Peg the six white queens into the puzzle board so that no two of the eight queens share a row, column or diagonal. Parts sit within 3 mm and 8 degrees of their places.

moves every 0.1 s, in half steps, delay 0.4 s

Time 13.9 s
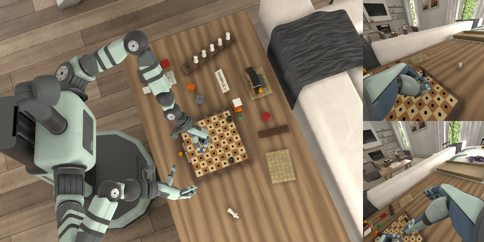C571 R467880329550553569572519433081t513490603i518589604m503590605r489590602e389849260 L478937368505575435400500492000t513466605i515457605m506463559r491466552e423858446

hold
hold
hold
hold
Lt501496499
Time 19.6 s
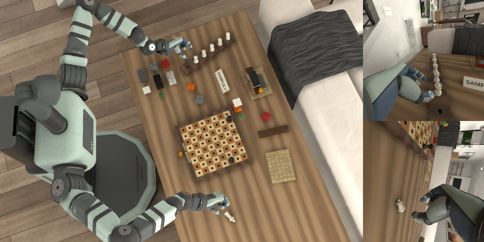C571 R500949312547575453571501571018t513518604i513561605m505537563r492534555e422866277 L463947478561574470456500410018t513482604i513440606m506463563r491466555e370873498

R498500499
hold
hold
hold
hold
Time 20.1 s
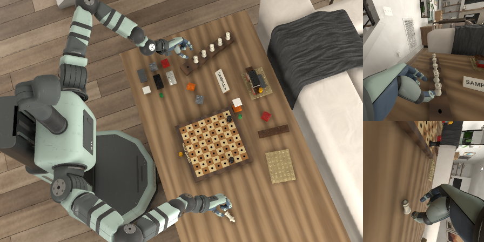C571 R501953311547575453571500571018t513518604i513561605m505537563r492534555e423868277 L463947478560574470456500410018t513482604i513440606m506463563r491466555e370873498

R496498499
hold
hold
R499498497
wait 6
R499510497
R499522496499500497500
R499530496
R501532496
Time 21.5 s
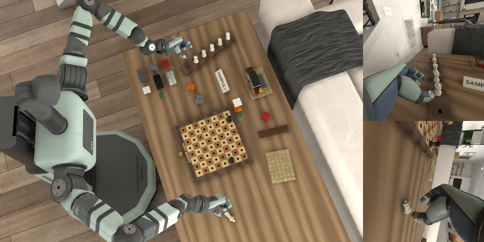C571 R500953311547575453571500571018t513518604i513561605m505537563r492534555e423868277 L463947478560574470456500410018t513482604i513440606m506463563r491466555e370873498

R501528496500502500500
R499520497
R499512497
R498506499
hold
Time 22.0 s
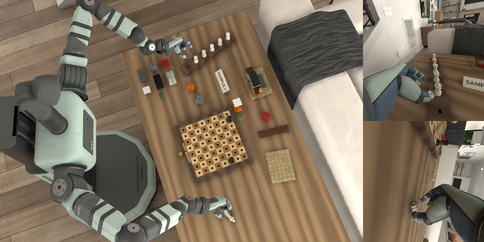C571 R501960310547574452571500570018t513518604i513561605m505537563r492534555e425872279 L463947478560574470456500410018t513482604i513440606m506463563r491466555e370873498

hold
Rt500502500i500499500
Rt500505500i500496500
hold
Rt500504500i500496500
Rt500504500i500496500
Rt500504500i500496500
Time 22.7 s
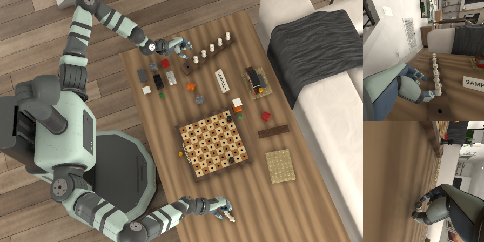C571 R501962310547574452571500570017t513519604i513560605m505537563r492534555e426873279 L463947478561574470456500410018t513482604i513440606m506463563r491466555e370873498

Rt500504500i500496500
Rt500504500i500496500
Rt500501500i500499500
Rt500505498i500495498m500500499r500500499
Rt501509497i501491497m500500497r500500497
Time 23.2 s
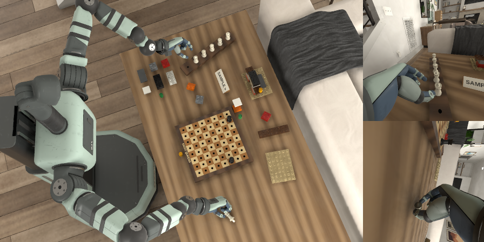C571 R501962310547574452571500570007t513526605i513554605m505537563r492534555e426873279 L463947478560574470456500410018t513482604i513440606m506463563r491466555e370873498

Rt501510497
Ri502491497m500500497
Rm500500497r500500498
Rr500500498
Rt501510497m500500497r500500498
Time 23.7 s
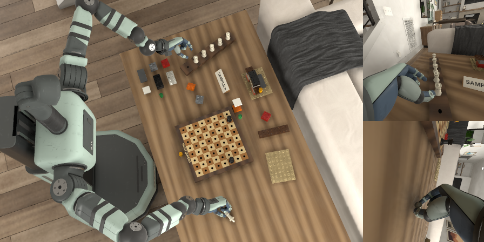C571 R501962310547574452571500570005t513528604i513553605m505537560r492534553e426873279 L463947478560574470456500410018t513482604i513440606m506463563r491466555e370873498

Rr500500498
R498496499t501511497m500500498r500500498
R498488499m500500498r500501498
R498474499
R498458499
R498444499t501510497i501490497m500501498r500501499e485472489
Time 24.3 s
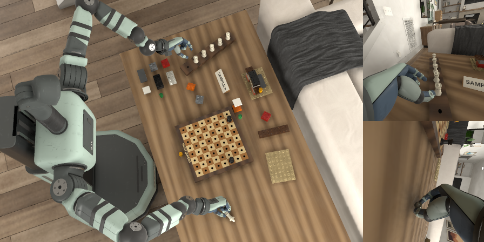C571 R501962310547574452571500570005t513528604i514552605m505537556r492534550e426873279 L463947478560574470456500410018t513482604i513440606m506463563r491466555e370873498

R497428501e481466487
R497416503502500501500e477458488
R496412505509504503500
R494412506520510504500
R494422506527514507500
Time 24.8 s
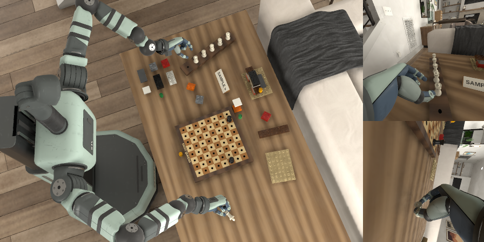C571 R501952310547574452571500570005t513528604i513553605m505537553r492535548e422866276 L463947478560574470456500410018t513482604i513440606m506463563r491466555e370873498

R493434508531516508500
R494446513531516508500
R491452514533516509500
R487458519533516509500
R486466523534516507500
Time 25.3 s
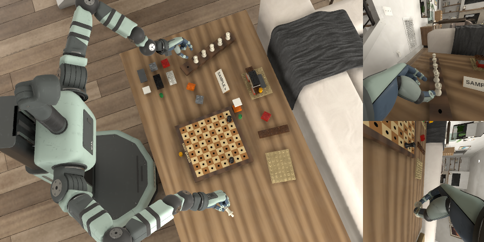C571 R500931312540583461576493564005t513528604i513553605m505538553r492536548e415857273 L462947478561574470456500410018t513482604i513440606m506463563r491466555e370873498

R485478527532516506500
R484486530533516509500e500510494
R483494532533516509500
R482498530531516508500
R482498530531516508500
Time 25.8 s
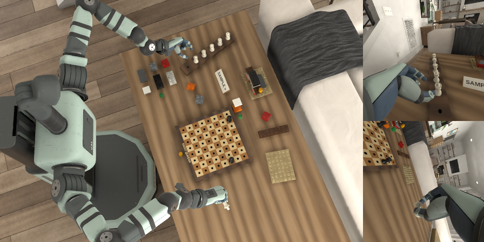C571 R497920318529594483586482548005t513528604i513553605m505538553r492536548e411854271 L462947478560574470456500410018t513482604i513440606m506463563r491466555e370873498

R482498530534516507500
R482500530534516507500
R482500530534516507500
R481500532531516508500
R481500532533516509500
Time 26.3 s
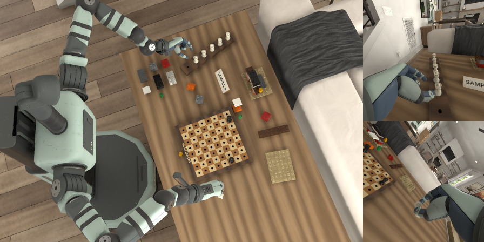C571 R492919328521597508594478528005t513528604i513553605m505538553r492536548e411857269 L463947478560574470456500410018t513482604i513440606m506463563r491466555e370873498

R480500534533516509500
R479500531533516509500
R478500533532516506500
R478500535532516506500
R477506537534516507500
